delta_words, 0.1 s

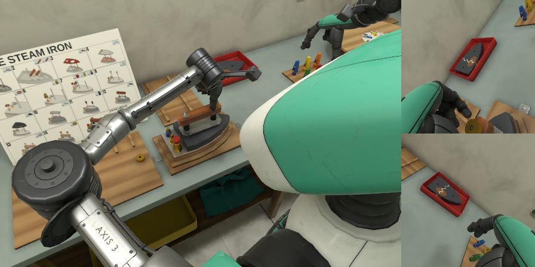R 322 413 652, 0 100 1, -45 -1 89, 96, tips 15 -12 123, 24 106 124, 6 106 125, -10 40 66, -21 39 59. L 27 504 572, 1 100 6, -7 6 -100, 20, tips 15 -23 124, 15 -72 125, 6 -43 74, -10 -40 66, -21 -39 60. Base. Camera 655, -1 75 67, 100 2 0

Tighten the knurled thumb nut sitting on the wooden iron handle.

R left 1t501499500m500500500r500500500l500500500 L away 1 ccw 4 close 13t500489500i500511500m500500500r500500500l500500500 B500500500
